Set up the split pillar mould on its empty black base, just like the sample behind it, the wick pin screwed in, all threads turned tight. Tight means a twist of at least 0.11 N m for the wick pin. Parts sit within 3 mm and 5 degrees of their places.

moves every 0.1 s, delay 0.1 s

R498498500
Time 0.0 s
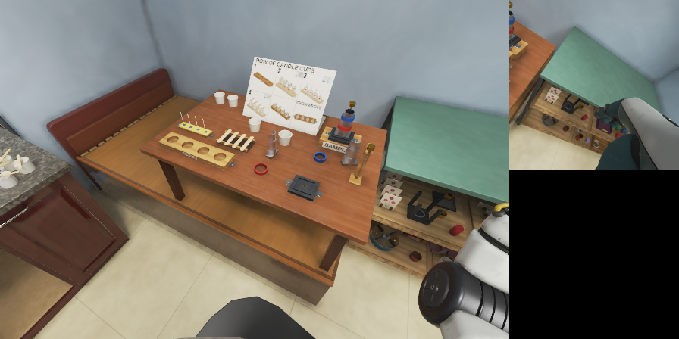C546 R627577318500600500563500577096t515488623i521606624m504606625r487607622l472604602e574591272 E539545

R498495500
R498487500e501490499
R498478499e501481499
R498471499e501474499
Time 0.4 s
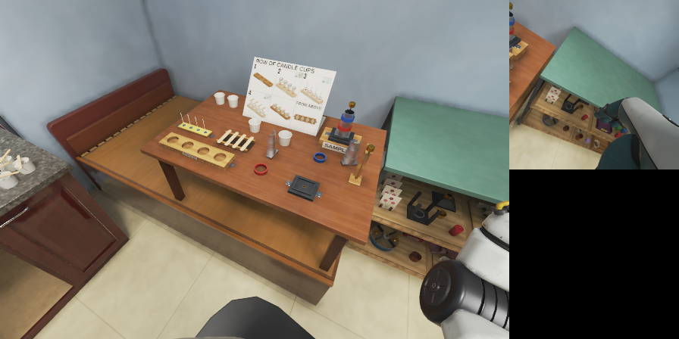C546 R627575318500600500563500577096t515488623i521606624m504606625r487607622l472604602e575590273 E539545

R498476500e500477498
R499479500e500479498
R499482500e499481497
R499487500e498486497
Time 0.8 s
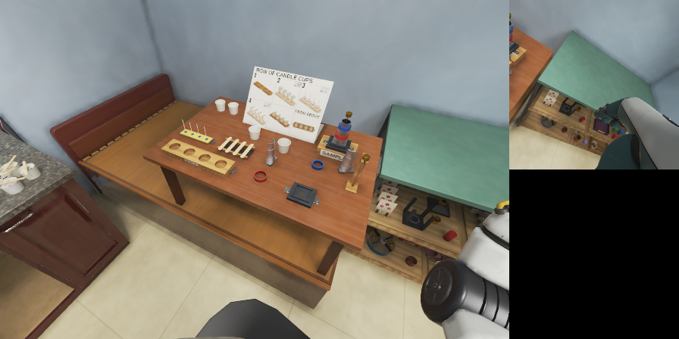C545 R628575319500600500563500577096t515488623i521606624m504606625r487607622l472604602e575590273 E539545

hold
hold
hold
R498498500
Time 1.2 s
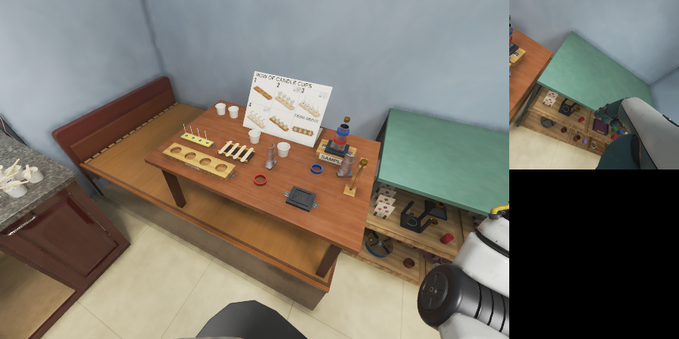C545 R628578319500600500563500577096t515488623i521606624m504606625r487607622l472604602e575591273 E539545

hold
hold
B501500505
B504499513
B506498523
